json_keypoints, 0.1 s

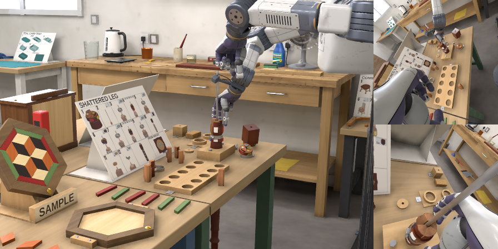R 482 -191 126, 14 7 -99, 47 -89 0, 57, tips 10 4 124, 21 87 125, 5 65 125, -10 42 59, -21 40 53. L 401 332 368, 0 0 -100, -31 95 0, 23, tips 16 -21 107, 17 -73 108, 6 -44 74, -10 -40 66, -21 -39 59. Base. Camera 331 1825 587, 14 -96 -23, -99 -14 0
{"right": {"points": [465.9, -199.5, 244.4, 464.6, -156.5, 126.0, 500.4, -224.6, 125.8], "thumb": [9.6, 3.9, 123.8], "index": [21.3, 86.6, 125.3], "middle": [4.5, 65.0, 124.8], "ring": [-9.8, 41.6, 58.9], "little": [-21.0, 40.4, 53.4]}, "left": {"points": [400.4, 332.4, 488.4, 393.9, 352.4, 368.3, 407.2, 311.8, 368.4], "thumb": [16.2, -20.8, 106.7], "index": [16.8, -73.4, 107.5], "middle": [6.0, -43.7, 74.4], "ring": [-10.0, -40.3, 65.8], "little": [-21.2, -39.0, 59.3]}, "base": [0.0, 0.0, 0.000]}

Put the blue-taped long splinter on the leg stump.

{"right": {"points": [465.4, -200.0, 250.6, 464.2, -157.1, 132.2, 499.9, -224.9, 132.0], "thumb": [9.7, 4.0, 123.9], "index": [21.6, 86.7, 125.3], "middle": [5.1, 65.4, 124.6], "ring": [-9.9, 41.6, 58.1], "little": [-21.2, 40.8, 53.1]}, "left": {"points": [400.1, 332.2, 488.5, 393.6, 352.1, 368.4, 406.9, 311.7, 368.5], "thumb": [16.6, -20.4, 105.8], "index": [16.8, -73.2, 107.5], "middle": [6.6, -43.9, 73.9], "ring": [-10.1, -40.2, 65.6], "little": [-20.9, -39.0, 59.3]}, "base": [0.0, 0.1, 0.000]}
